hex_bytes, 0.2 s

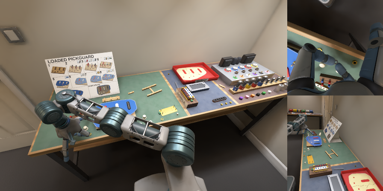R -353 633 338, 3 99 16, -99 0 15, 7, tips 0 -13 127, 122 0 140, 0 13 128, -119 0 142. Base. Head -3 44. Camera 647, 0 69 72, 100 0 0

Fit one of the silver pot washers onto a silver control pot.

6B97057707AB83551DFFF800800800800800800800800800800800800800800800800800
